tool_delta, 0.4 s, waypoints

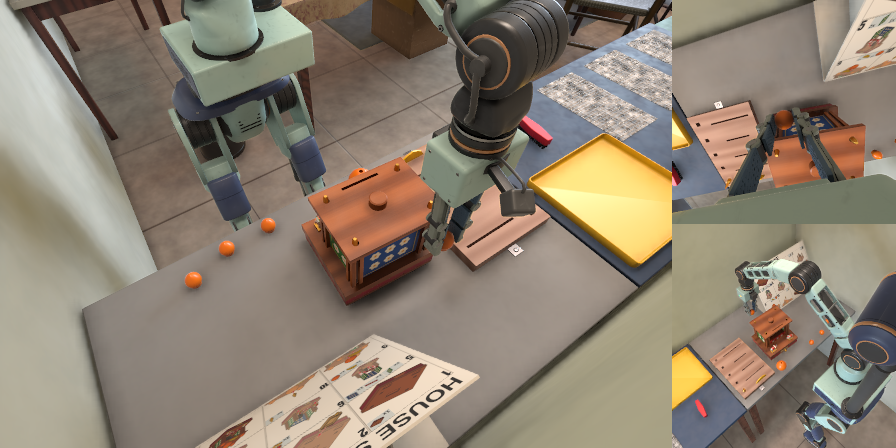R 143 453 299, 1 100 -1, -84 0 -54, 30. Base. Camera 629, -3 81 58, 100 4 0

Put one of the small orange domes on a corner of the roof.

R442472465500499500470
